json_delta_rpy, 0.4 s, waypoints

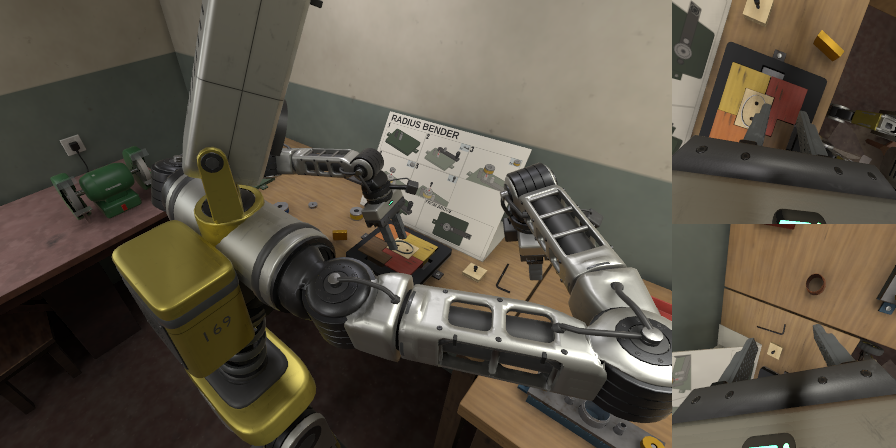R 463 -332 185, 39 -11 -91, -81 -51 -29, 78. L 419 -44 94, 8 -39 -92, -99 -14 -3, 37. Base. Camera -163 -442 702, 54 57 -62, 69 -72 -6

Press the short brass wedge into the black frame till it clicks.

{"right": {"position": {"x": 0.2, "y": 0.5, "z": -0.1}, "rotation": {"roll": 0.0, "pitch": -0.1, "yaw": -0.1}}, "left": {"position": {"x": -17.9, "y": 151.0, "z": 0.7}, "rotation": {"roll": -0.5, "pitch": -0.8, "yaw": 28.1}}, "base": {"forward": 0.1, "left": 0.0, "turn_left": 0.0}}
